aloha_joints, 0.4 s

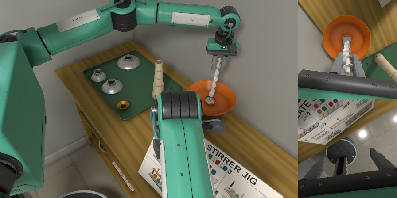R joints 98 51 -83 124 -78 98 -106, 460 -199 354, 0 0 -100, 0 -100 0, 110. L joints 99 14 -108 38 -70 86 -91, 812 192 296, -1 -4 -100, -91 40 0, 23. Torso joints 759. Camera 332 -462 878, 19 68 -71, 96 -29 -2
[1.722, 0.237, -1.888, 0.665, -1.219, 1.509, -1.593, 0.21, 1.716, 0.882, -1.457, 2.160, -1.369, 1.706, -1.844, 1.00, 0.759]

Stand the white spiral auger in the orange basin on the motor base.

[1.715, 0.239, -1.889, 0.671, -1.221, 1.501, -1.589, 0.12, 1.716, 0.882, -1.457, 2.160, -1.369, 1.706, -1.844, 1.00, 0.759]
